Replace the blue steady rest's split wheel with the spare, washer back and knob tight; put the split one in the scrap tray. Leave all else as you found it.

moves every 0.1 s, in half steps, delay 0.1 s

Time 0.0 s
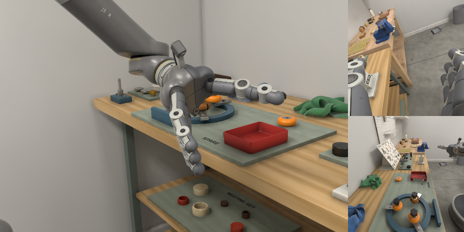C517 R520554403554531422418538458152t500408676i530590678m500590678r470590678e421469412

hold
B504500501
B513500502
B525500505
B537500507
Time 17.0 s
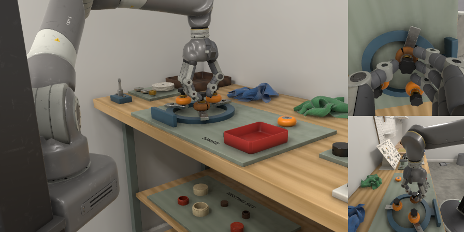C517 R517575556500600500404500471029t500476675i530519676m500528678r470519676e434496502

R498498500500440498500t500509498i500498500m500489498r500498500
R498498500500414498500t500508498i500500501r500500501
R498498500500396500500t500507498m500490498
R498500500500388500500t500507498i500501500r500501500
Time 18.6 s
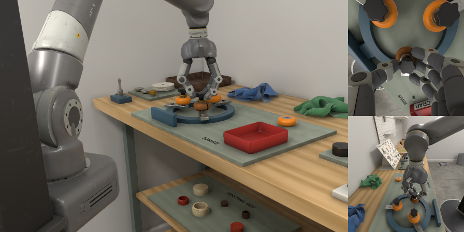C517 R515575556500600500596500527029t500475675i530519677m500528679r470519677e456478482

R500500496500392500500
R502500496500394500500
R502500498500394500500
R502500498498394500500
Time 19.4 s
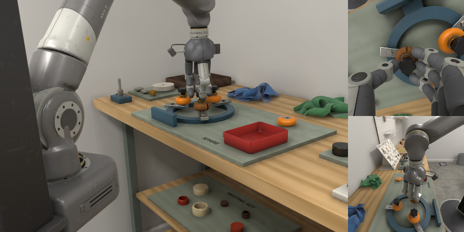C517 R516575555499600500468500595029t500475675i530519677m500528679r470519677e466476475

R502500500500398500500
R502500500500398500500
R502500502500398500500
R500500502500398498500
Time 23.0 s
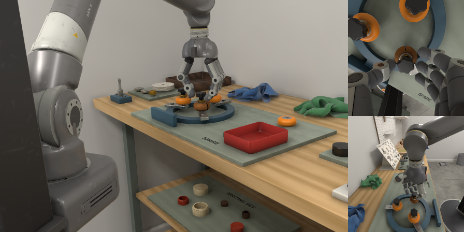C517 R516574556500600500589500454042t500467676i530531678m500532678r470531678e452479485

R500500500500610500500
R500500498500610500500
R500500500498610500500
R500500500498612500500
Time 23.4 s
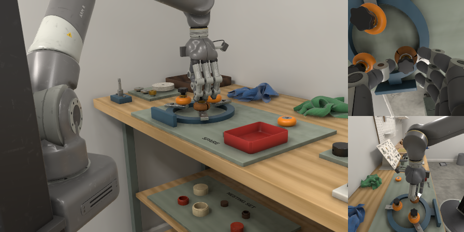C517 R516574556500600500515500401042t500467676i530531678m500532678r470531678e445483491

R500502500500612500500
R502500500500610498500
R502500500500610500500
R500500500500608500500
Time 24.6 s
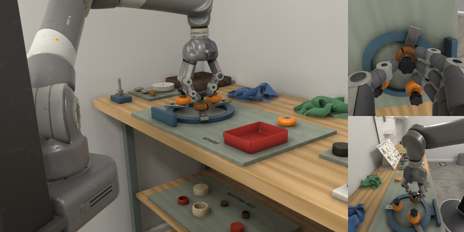C517 R516575556500600500404500471031t500474676i530523678m500528678r470523678e434495502

R500500500500490500500t500505498i500499499m500493499r500499499
R500500500500460500500
R500500500500428500500t500506498i500497500m500493498r500497500
R500498502500406500500
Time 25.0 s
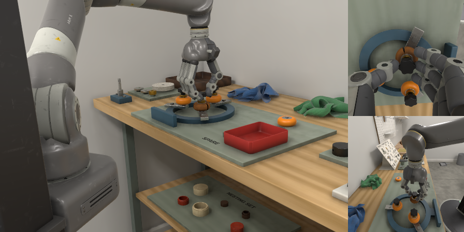C517 R516575556500600500417500445029t500475675i530522677m500527678r470522677e436492500

R498498502500394500500m500493498
R498498500500388500500m500492498
R498498500500388500500i500499500r500499500
R498500500500388500500
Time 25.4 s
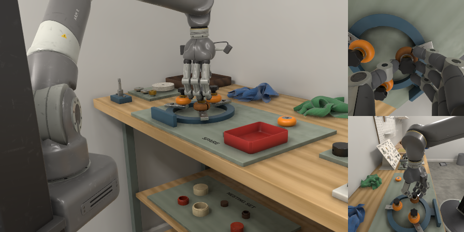C517 R516575556500600500484500401029t500475675i530521677m500527678r470521677e442486494

R498500500500388500500
R498498498500388500500
R496498498500388500500
R496500498502388500500
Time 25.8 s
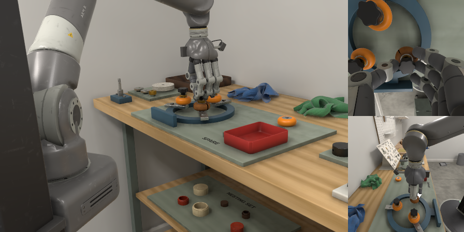C517 R516575556500600500565499424029t500475675i530520677m500527678r470520677e448481488

R498498498502388500500
R498498496500390500500
R498500496498392500500
R500498496500394502500e520494486
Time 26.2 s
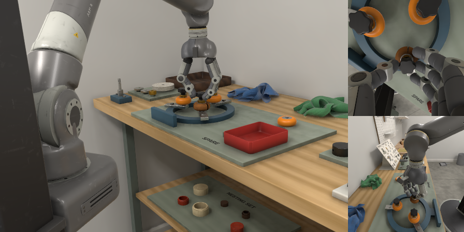C517 R515575556501600500600499497029t500475675i530520677m500527678r470520677e453478483

R500498496500394502500
R500500496500394500500
R500500496500394500500
R502498496500394500500
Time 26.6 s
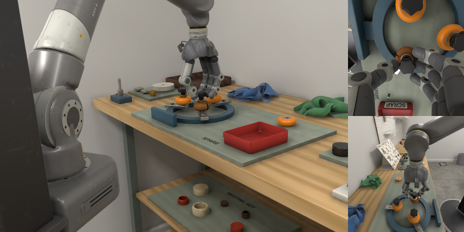C517 R515574556500600500571500571029t500475675i530520677m500527679r470520677e458477480

R502498496500392500500
R502500498500394500500
R502500498498394500500
R502498498498394500500m500491498
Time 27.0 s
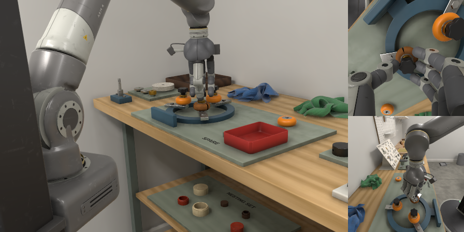C517 R516574555500600500497500600029t500475675i530520677m500528679r470520677e463476477

R504500500500396500500
R502500500500398500500
R502498500500398500500
R502500500498398500500
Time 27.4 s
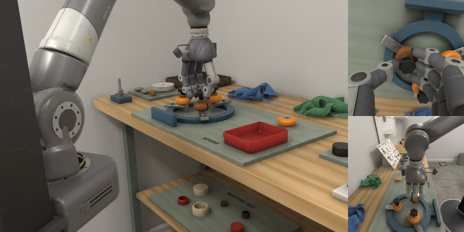C517 R516574555500600500427500568029t500475675i530520677m500527679r470520677e468476474

R502500500498398500500
R502500502500398500500
R500498502500398500500
R500498502500400500500t500504499m500493498
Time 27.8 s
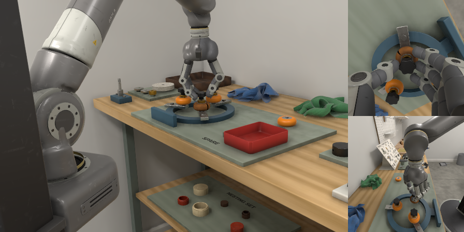C517 R516574556500600500400500507029t500475675i530520677m500527679r470520677e471477473

R500500502500408500500t500502500m500497500
R500500500500420500500t500499500i500501500m500501500r500501500
R500500500500450500500t500498500i500502500m500502500r500502500
R500500500t500497500i500504500m500503500r500504500
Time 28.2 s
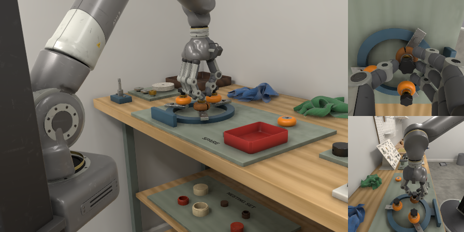C517 R516574556500600500416500445031t500474675i530521677m500528679r470521677e475478471

Rt500496500i500505500m500504500r500505500
R498500500500504500500t500494500i500508500m500505499r500508500
R498500500500530500500i500507501m500501499r500507501
R498500498500562500500t500496500
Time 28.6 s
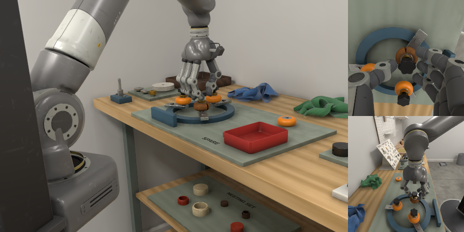C517 R516574556500600500413500451041t500469675i530528677m500533678r470528677e475478471

R498500498500584500500i500503501r500503501
R498500498500596500500
R500498500500600500500
R500498500500602500500
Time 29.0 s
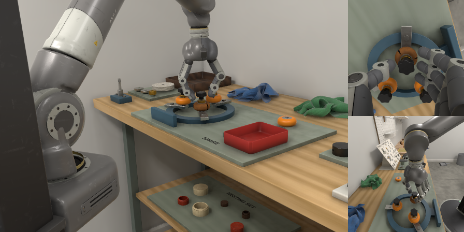C517 R516574556500600500400500508042t500467676i530531678m500532678r470531678e472477472

R500500500500604500500
R500500500500604500500
R500500500500604500500
R500500500500606500500
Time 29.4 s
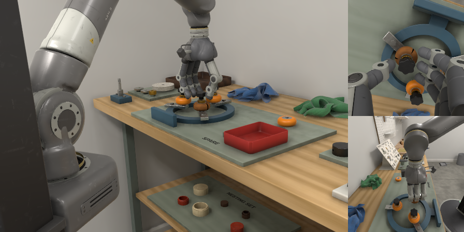C517 R516574556500600500444500583042t500467676i530531678m500532678r470531678e467477475

R498500498500606500500
R498500498500608500500
R500500500500608500500
R500500500500606500500
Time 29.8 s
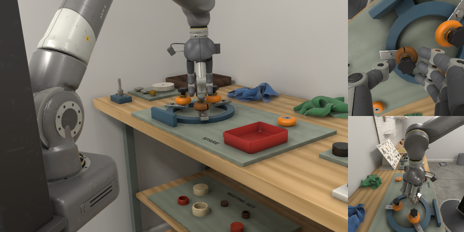C517 R516574556500600500513500599042t500467676i530531678m500532678r470531678e464476477

R500500500500604500500
R500500500500606500500
R500500500500606500500
R500500500500606500500
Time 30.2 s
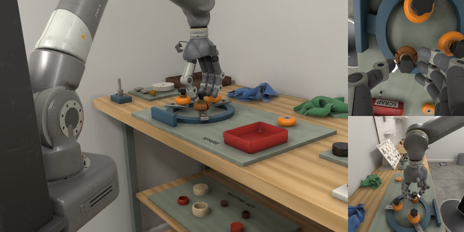C517 R516574556500600500586500551042t500467676i530531678m500532678r470531678e458477480

R498500500500606500500e472508519
R498500502500606500500
R498500502500606500500
R502500500500606500500
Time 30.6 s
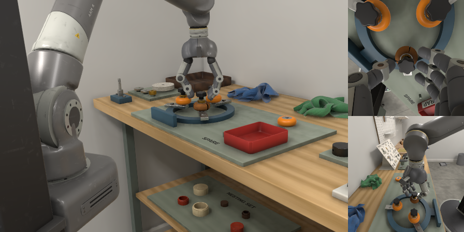C517 R516574556500600500596500473042t500467676i530531678m500532678r470531678e452479484

R502500500500608500500
R500500500500608500500
R500500500500610500500
R500500500500612500500
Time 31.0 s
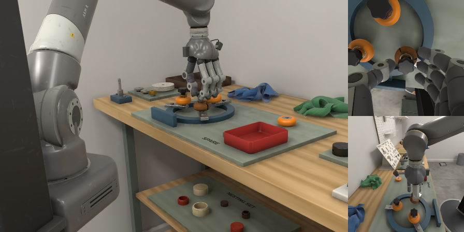C517 R516574556500600500545500411042t500467676i530531678m500532678r470531678e447482489

R500500500500612500500
R500500500500610500500
R500500500500610500500
R502500500498610500500
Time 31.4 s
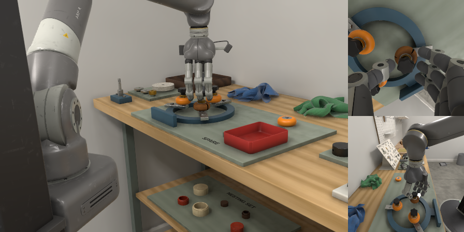C517 R516574556500600501473500404042t500467676i530531678m500532678r470531678e443485492

R500500500498612500500
R500500500500602500500
R500500500500586500500t500501500i500498500m500498500r500498500
R502500498500558500500t500504500i500495500m500495500r500495500e481528522
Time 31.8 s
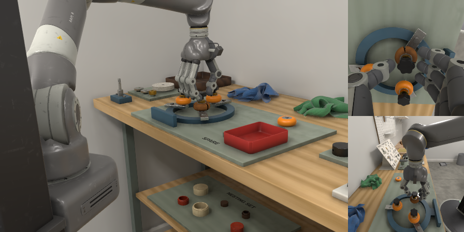C517 R516574556500600500412500453042t500467676i530531678m500532678r470531678e437491498

R502502500500528500500i500495500m500495500r500495500
R502502500t500504500i500495500m500495500r500495500
R502500500t500504500i500495500m500495500r500495500
Rt500504500m500499500
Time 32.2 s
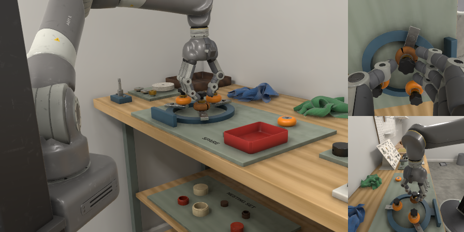C517 R516574556500600500404500471033t500471675i530525678m500527678r470525678e434495502

Rt500504501
Rt500501500m500498499
R502500500500476500500t500502499i500499499m500496499r500499499
R500500500500444500500t500505498i500497499m500494498r500497499
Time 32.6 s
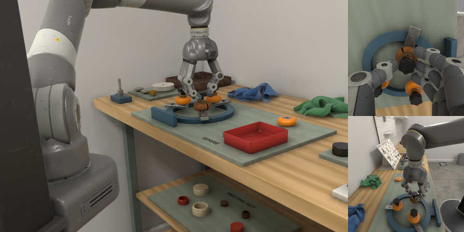C517 R516574556500600500407500464031t500473676i530522678m500527678r470522678e435495501

R500500500500416500500
R500498500500398500500t500506498i500497499m500493498r500497499
R498498502500390500500m500493499
R498498500500388500500
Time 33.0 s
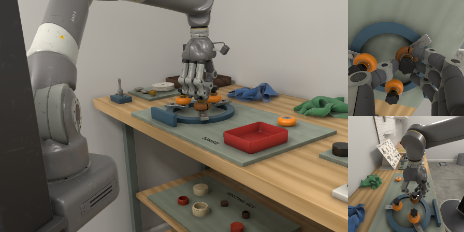C517 R516574556500600500454500411029t500475675i530519677m500527678r470519677e440488496

R498498500500386500500i500499500r500499500
R498498500500388500500
R498498500502388500500
R498500500502388500500
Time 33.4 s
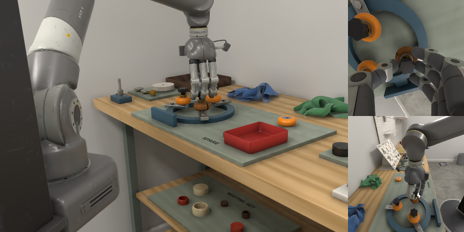C517 R516574556500600499527499404029t500475675i530519677m500527679r470519677e445484491

R498498498500390500500
R496498498500392500500
R498500498500394500500
R498498496500394500500
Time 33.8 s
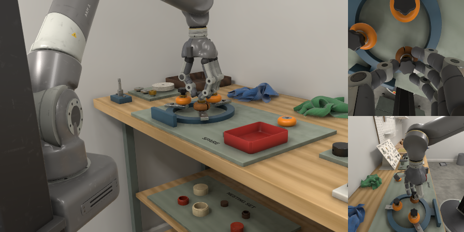C517 R515574556501600500594499465029t500475675i530518677m500527679r470518677e451479485

R498500496500392502500e520492484
R500498496500392502500
R500498496500394500500
R500500496500394500500m500492498r500499500
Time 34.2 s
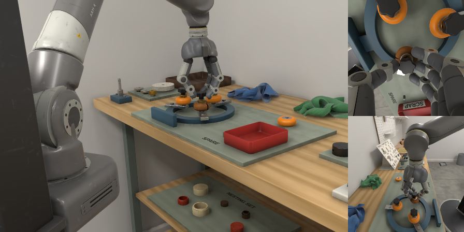C517 R515574556500600500589500545029t500475675i530518677m500527679r470518677e456477481

R500500496500394500500
R502500498500394502500t500505499i500499500
R502498498498394502500
R502500498498394500500
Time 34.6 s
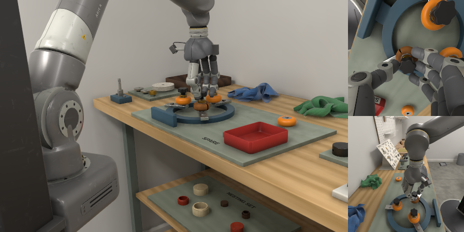C517 R516574555500600500529500596029t500475675i530518677m500527679r470518677e461477478

R502500498500396500500
R502500498500398500500m500491497
R502500500500398500500
R502500500500398500500
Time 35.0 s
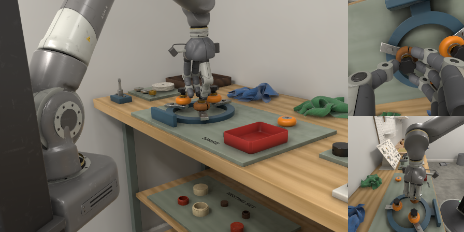C517 R516574555500600500462500592028t500476675i530518677m500527679r470518677e465476476

R502500500500398500500
R502498500500398500500
R502498500498398500500
R502500502498398500500
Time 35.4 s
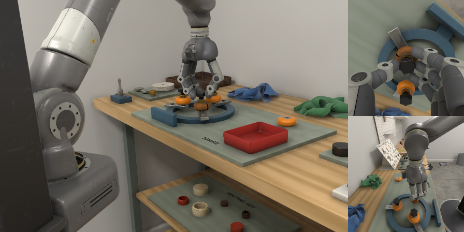C517 R516574556500600500404500530028t500475675i530517677m500527678r470518677e470477473

R500500502500398500500
R500498502500402500500
R500498502500412500500
R500500502500428500500
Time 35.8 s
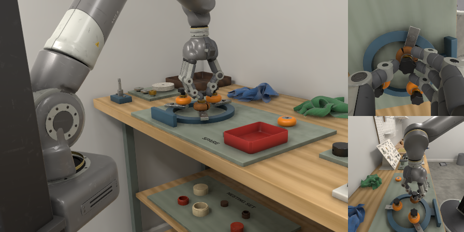C517 R517574556500600500406500465028t500475675i530517677m500527678r470518677e474477471

R500500500500460500500
R500498500
R500490500
R500484500
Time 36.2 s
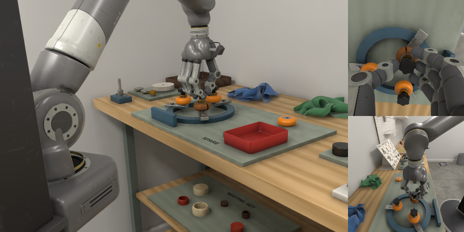C517 R516574556500600500418500443028t500475675i530517677m500527678r470518677e475478471

R500482500e507498491
R498484500e509498491
R500490498
hold
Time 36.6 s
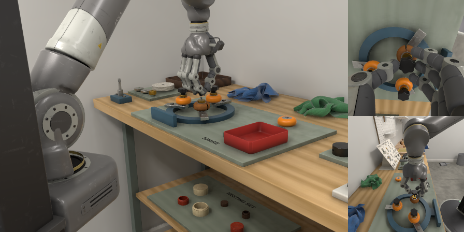C517 R516570556500600500418500443028t500475675i530517677m500527678r470518677e476477469

hold
hold
R500482500e505500492
R500464498e510496485
R500460482500504500500
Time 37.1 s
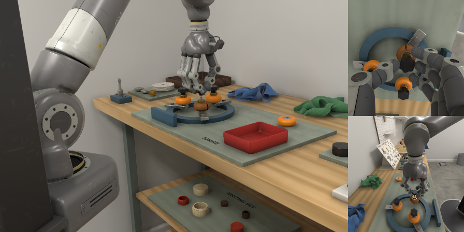C517 R516567556500600500418500443028t500475675i530517677m500527678r470518677e477477467

R498468460500508502500
R498482427500514500500
R497494399500518500500
R497502381500520500500
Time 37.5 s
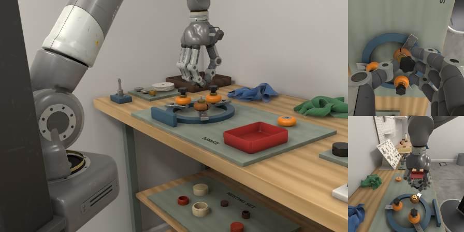C517 R516562547500600500415500448028t500475675i530517677m500527678r470518677e474471460

R497508381500522502500
R496526393498522502500
R498548411498518502500
R500572446498510500500
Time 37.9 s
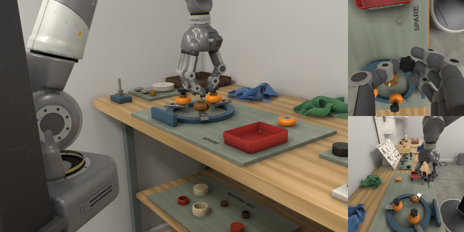C517 R515566520500600500407500464028t500475675i530517677m500527678r470518677e463461443

R501586476
R501582494
R500568500500500500500
R500548500
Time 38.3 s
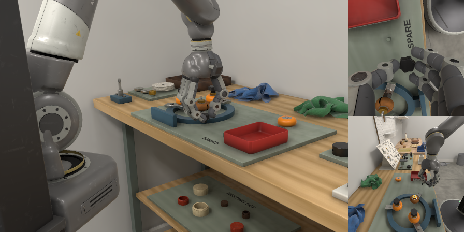C517 R515584515500600500406500467028t500475675i530517677m500527678r470518677e468463446

R498534500
R500516500500500500500
hold
R500500500
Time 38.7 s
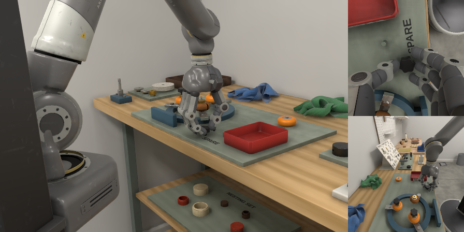C517 R515590515500600500406500467028t500475675i530517677m500527678r470518677e470464447

hold
Rt500504499m500493499
Rt500501500m500498500
R500500500500498500500t500499500i500501500m500501500r500501500
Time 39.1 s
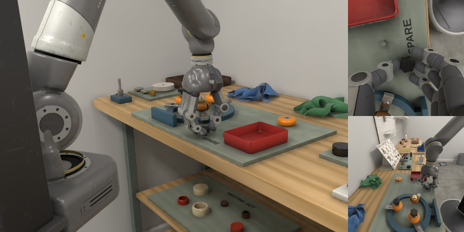C517 R515590515500600500406500467028t500475675i530517677m500527678r470518677e470464447

Rt500498500i500503500m500502500r500503500
R500498500t500497500i500504500m500503500r500504500
R500482500t500496500i500505500m500504500r500505500
R500464500500502500500t500491500i500512501m500507499r500512501
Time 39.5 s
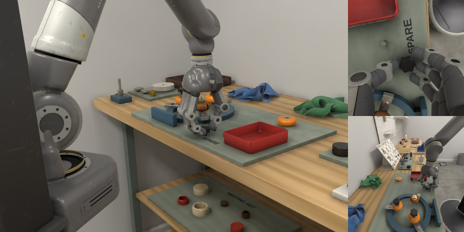C517 R515589515500600500406500466034t500473676i530520677m500530679r470520677e469464447

R500452502502504500500i500511501m500503499r500511501
R501448506504506498500i500509501r500509501
R499452524513514491500
R497458544522526484500
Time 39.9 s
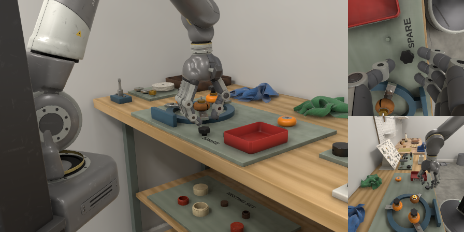C517 R515579516502600503405502470045t500465676i530532678m500534678r470532678e463461443

R496462554530532483500
R498464556532532485500i500501500
R499472544527526489500
R499482530519516492500
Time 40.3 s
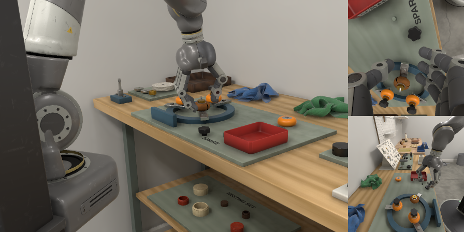C517 R515571528516596521402518494046t500465676i530533678m500534678r470533678e455458440

R498492514511508495500
R500498504
hold
hold
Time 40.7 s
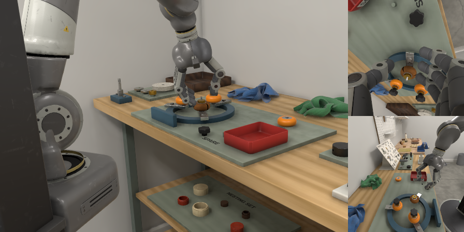C517 R515569531520594527402521501046t500464676i530533678m500534678r470533678e453458439

Ri500501500r500501500
Rt500492503i500514503m500508502r500515503
Rt500473506i500542503m500526505r500543503
Rt500455503i500565494m500542503r500565494
Rt500452498i500572479m500542499r500571479
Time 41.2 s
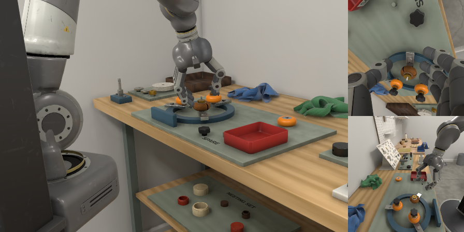C517 R515569531520594527402521501063t500457679i530549681m500543681r470549682e453458439

Rt500467496i500550477m500533495r500550477
Rt500483496m500518496r500524486
Rt500490496r500511492
Rt500495498i500503497r500505496
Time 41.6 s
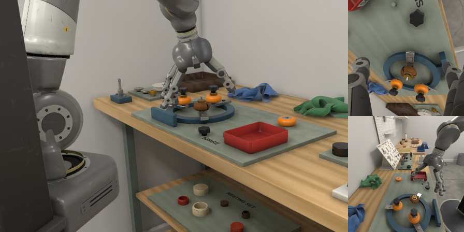C517 R515569531520594527402521501152t500411678i530618663m500589679r470621660e453458439

Rt500501499i500507493m500496500
R500500502t500511500m500488500
R500500504
R500498504t500510499m500490499
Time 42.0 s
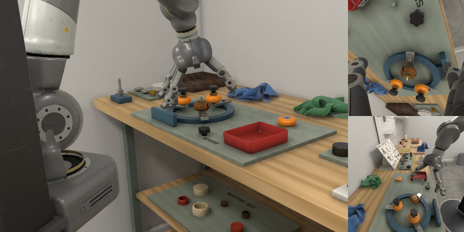C517 R515569531520594527402521501143t500415677i530618663m500582679r470624657e453458439

R500498504t500508499m500490499
R499498506t500507499m500489499
R501500508500502502500t500506500m500489500
R501500508t500507499m500488500
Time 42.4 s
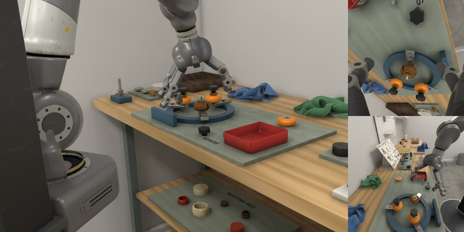C517 R515569532520594527402520501120t500425676i530619662m500569678r470624657e454458440

R501500510502502500500t500507499m500487500
R499498512t500508499m500488500
R499496512t500508500m500488500
R500496514500502500500t500509500m500488495
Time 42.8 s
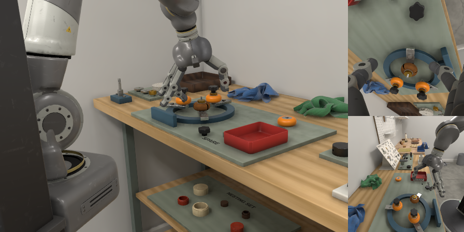C517 R515569534520594527402520503098t500433676i530619662m500554678r470624657e455458441

R500498514502502502500t500509500m500488491
R500500516502502502500t500510500m500487484
R500498516500502502500t500510500m500488487
R500498520500502502500t500510500m500489491
